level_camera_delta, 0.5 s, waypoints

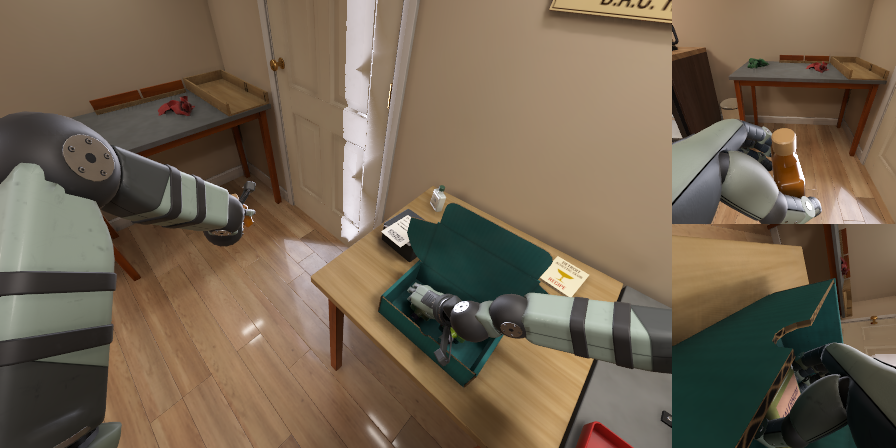R 222 644 348, 30 91 30, -69 -1 73, 51, tips 13 9 105, 17 75 107, 3 71 106, -11 71 102. L -243 476 531, 29 65 70, 92 1 -39, 50, tips 13 -8 104, 17 -69 105, 4 -71 106, -11 -71 102. Base. Head 7 45. Camera 663, 0 71 71, 100 0 0

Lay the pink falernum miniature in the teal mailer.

R499495500500500500502t500499500i500501500m500501500r500501500 L500499500500500500485t501486499i501508499m500505500r500501500 B500500500 E501499
